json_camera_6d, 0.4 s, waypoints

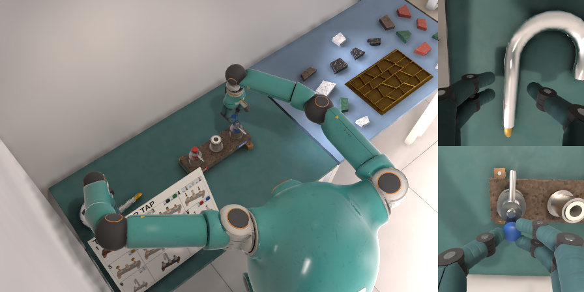R 57 -117 1690, 0 53 85, -74 57 -35, 12, tips 0 -16 145, 12 14 146, -12 12 146. L -393 237 1594, -1 52 85, -70 -61 37, 38, tips 0 28 145, 12 -27 147, -12 -27 147. Base. Camera 1545, 1 -53 -85
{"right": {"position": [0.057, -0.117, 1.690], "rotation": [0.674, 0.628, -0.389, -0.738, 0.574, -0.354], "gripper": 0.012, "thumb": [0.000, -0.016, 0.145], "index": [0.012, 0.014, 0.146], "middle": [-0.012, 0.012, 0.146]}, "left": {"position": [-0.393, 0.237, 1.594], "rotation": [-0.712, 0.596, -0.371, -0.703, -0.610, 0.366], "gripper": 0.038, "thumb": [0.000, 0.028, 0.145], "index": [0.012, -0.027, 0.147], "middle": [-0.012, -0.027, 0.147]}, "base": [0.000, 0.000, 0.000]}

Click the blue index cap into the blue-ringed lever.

{"right": {"position": [0.062, -0.112, 1.689], "rotation": [0.674, 0.629, -0.387, -0.739, 0.574, -0.353], "gripper": 0.000, "thumb": [0.000, -0.002, 0.139], "index": [0.012, 0.003, 0.142], "middle": [-0.012, 0.002, 0.142]}, "left": {"position": [-0.393, 0.237, 1.594], "rotation": [-0.711, 0.597, -0.371, -0.703, -0.610, 0.366], "gripper": 0.038, "thumb": [0.000, 0.028, 0.145], "index": [0.012, -0.027, 0.147], "middle": [-0.012, -0.027, 0.146]}, "base": [0.000, 0.000, 0.000]}
